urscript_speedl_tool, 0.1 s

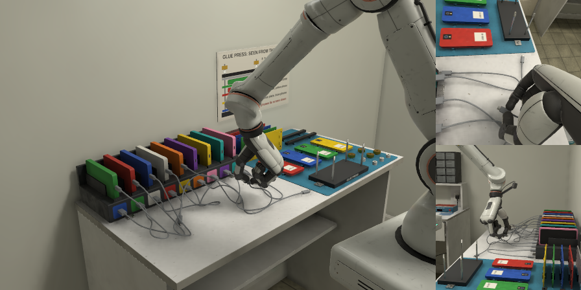R 81 521 1105, -40 90 18, 91 38 13, 0, tips 24 53 155, 26 78 156, 9 64 89, -14 61 79, -31 59 72. Base. Camera 572, -1 34 94, 100 2 0

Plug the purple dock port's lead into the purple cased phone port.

speedl(in_tool([-0.015, 0.059, 0.016, -0.67, 0.14, 0.13]), a=5)
rq_move(255)
set_thumb([0.000, 0.000, 0.000])
set_index([0.000, 0.000, 0.000])
set_middle([0.000, 0.000, 0.000])
set_ring([0.000, 0.000, 0.000])
set_little([0.000, 0.000, 0.000])
set_base([0.000, 0.000, 0.00])
